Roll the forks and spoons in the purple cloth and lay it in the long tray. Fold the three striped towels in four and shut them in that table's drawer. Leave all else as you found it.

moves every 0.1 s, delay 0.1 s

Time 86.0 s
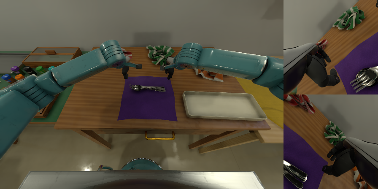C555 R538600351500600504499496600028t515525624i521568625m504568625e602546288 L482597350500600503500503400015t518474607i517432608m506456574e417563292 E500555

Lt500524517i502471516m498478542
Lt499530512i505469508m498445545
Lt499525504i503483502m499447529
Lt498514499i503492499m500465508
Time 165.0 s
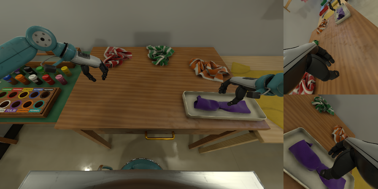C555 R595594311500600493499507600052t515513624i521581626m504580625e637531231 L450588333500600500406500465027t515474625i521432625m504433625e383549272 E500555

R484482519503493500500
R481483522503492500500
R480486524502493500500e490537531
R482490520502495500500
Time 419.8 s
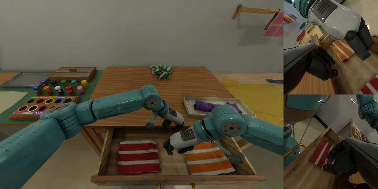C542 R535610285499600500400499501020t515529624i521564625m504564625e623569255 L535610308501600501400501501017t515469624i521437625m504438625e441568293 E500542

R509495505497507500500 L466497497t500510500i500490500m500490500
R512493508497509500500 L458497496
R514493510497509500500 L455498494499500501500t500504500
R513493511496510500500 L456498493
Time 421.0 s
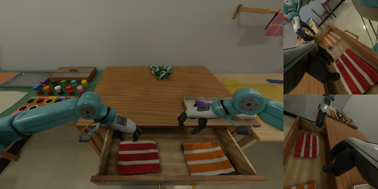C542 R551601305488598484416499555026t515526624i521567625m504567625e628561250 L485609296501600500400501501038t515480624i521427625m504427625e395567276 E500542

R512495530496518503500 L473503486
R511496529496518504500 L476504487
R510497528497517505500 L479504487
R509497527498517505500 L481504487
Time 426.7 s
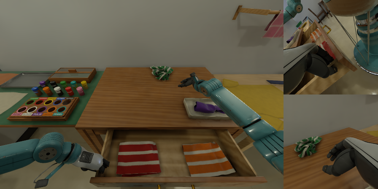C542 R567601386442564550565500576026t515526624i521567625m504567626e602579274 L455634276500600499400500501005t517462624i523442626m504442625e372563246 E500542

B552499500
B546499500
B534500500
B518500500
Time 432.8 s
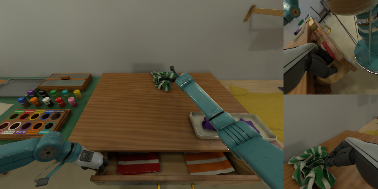C542 R554598394461565565585498553000t514544625i521551626m503547626e579581283 L455634276501600500400501500005t516462624i522443625m504442624e373563245 E500542

R500473494499489488500e517487503
R500475494499489488500 Li500515493
R501475494498489489500
R500475493498489489500
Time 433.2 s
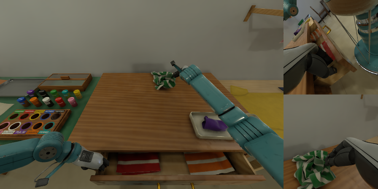C542 R555587391464573558574485565000t514544625i521551626m503547625e586576284 L455633276501600500400501501005t514463624i519443625m505443624e372563245 E500542

R500475493498489489500
R500476493498490489500
R500476493498490489500
R500477493499489488500
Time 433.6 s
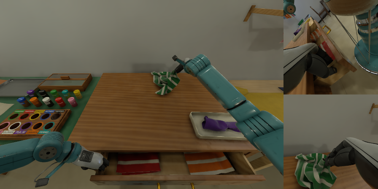C542 R555577387468580551560476576000t514544625i521550626m503547625e591571285 L455633276500600500400500501005t515462624i519443625m505443624e373563245 E500542

R499477493499489488500
R500477493498489489500 Lt502479491i501515494m500505498
R499477493498489489500e509480503
R499477493498490489500
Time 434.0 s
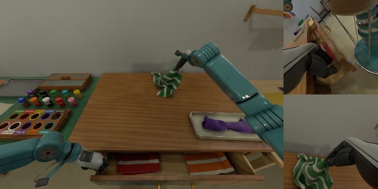C542 R555567384475586544543469585000t514544625i521551626m503547625e594564286 L455633276500600500400500501005t515462624i520443625m505442624e373563245 E500542

R499476492499490489500
R499476492498489488500
R500477492498489488500
R499477493498490489500
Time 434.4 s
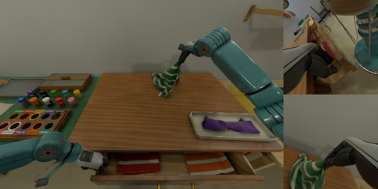C542 R555557381484591539523465591000t514544625i521551626m503547625e597556287 L455633276500600500400500500005t515462624i521443625m505442624e373563245 E500542

R498477492498490489500
R498477492498489489500
R499478492499489488500
R499477492499489488500
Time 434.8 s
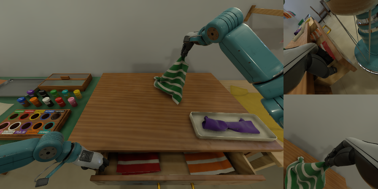C542 R555548377494593535503465594000t514545625i521551626m503547625e597549288 L455633276500600500400500500005t515462624i521443625m505442624e373563245 E500542

R498477492498490489500
R498477492498490489500
R498478492498489489500
R499478491498489488500
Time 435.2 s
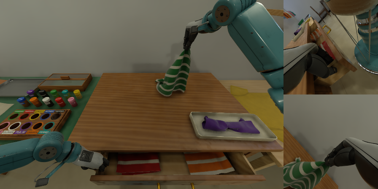C542 R554538373505594533483468593000t514545625i521551626m503547626e597542289 L455633276500600500400500500005t515462624i521443625m505442624e373563245 E500542

R498478491499490488500
R498479491499490489500
R498479492498489489500
R498478491498489489500
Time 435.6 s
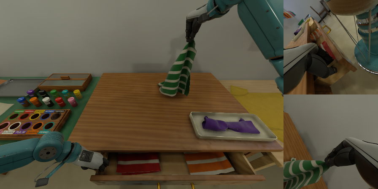C542 R554529369515593533464474590000t514545625i521550626m503547626e595534290 L455633276500600500400500500005t515462624i521443625m505442624e373563245 E500542

R498478491498490488500e496477498
R499481492499490489500e497480498
R499485494499492492500
R499489496499495495500
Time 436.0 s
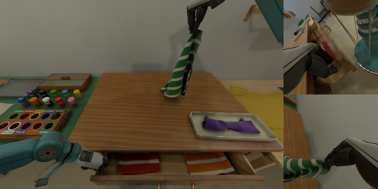C542 R554520366526591534448484584000t514545625i521550626m503548626e593525289 L455633276501600500400501501005t515462624i521443625m505442624e373563245 E500542

R499494498500498497500
hold
hold
hold
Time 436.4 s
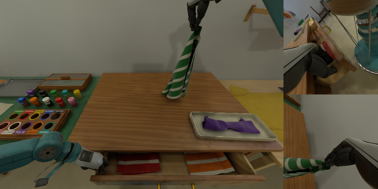C542 R554518365528590534445486582000t514545625i521550626m503548626e592523289 L455633276500600500400500500005t515462624i521443625m505442624e372563245 E500542

hold
R500500500
hold
hold
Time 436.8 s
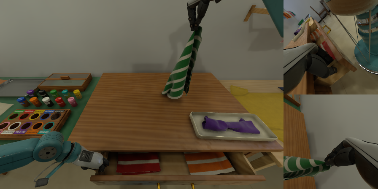C542 R554518365528590534445486582000t514545625i521550626m503548626e592523289 L455633276500600500400500500005t515462624i521443625m505442624e372563245 E500542

Lt503479491i499516493
hold
hold
hold
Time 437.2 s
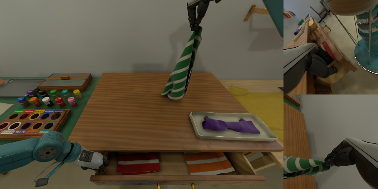C542 R554518365528590534445486582000t514545625i521550626m503548626e592523289 L455633276500600500400500500005t516462624i522443625m505442624e372563245 E500542

hold
hold
hold
hold
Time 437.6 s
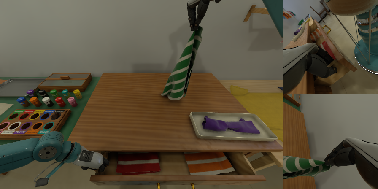C542 R554518365528590534445486582000t514545625i521550626m503548626e592523289 L455633276500600500400500501005t516462624i522443625m505442624e372563245 E500542

hold
hold
hold
hold
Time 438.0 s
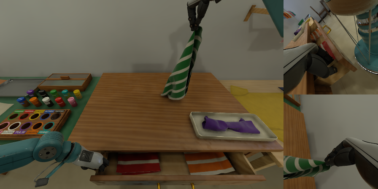C542 R554518365528590534445486582000t514545625i521550626m503548626e592523289 L455633276501600500400501501005t516462624i522443625m505442624e372563245 E500542

hold
hold
hold
hold
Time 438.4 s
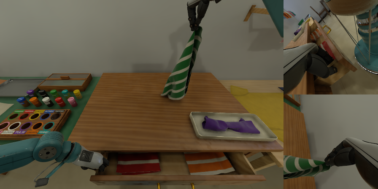C542 R554518365528590534445486582000t514545625i521550626m503548626e592523289 L455633276501600500400500501005t516462624i522443625m505442624e372563245 E500542

hold
hold
hold
hold
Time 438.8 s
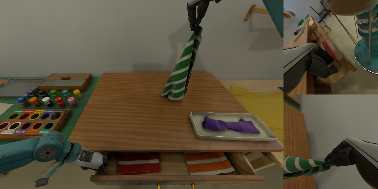C542 R554518365528590534445486582000t514545625i521550626m503548626e592523289 L455633276500600500400500501005t516462624i522443625m505442624e372563245 E500542

hold
hold
hold
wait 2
B499500500
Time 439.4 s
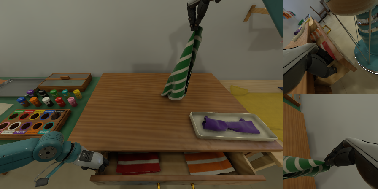C542 R554518365528590534445486582000t514545625i521550626m503548626e592523289 L455633276500600500400500501005t516462624i522443625m505442624e372563245 E500542

B497500500
B496500500
B495500500
B494500500
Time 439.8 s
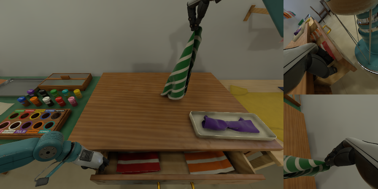C542 R554518365528590534445486582000t514545625i521550626m503548626e592523290 L455633277500600500400500500005t515462624i522443625m505442624e372563245 E500542

B493500500
B492500500
B491500500
B490500500
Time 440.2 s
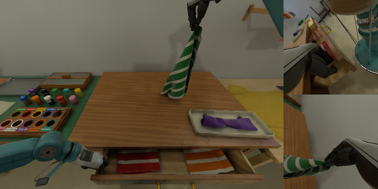C542 R554518365528590534445486582000t514545625i521550626m503548626e592523290 L455633277501600500400501500005t515462624i522443625m505442624e373563245 E500542

B490500500
B490500500
B490500500
B490500500
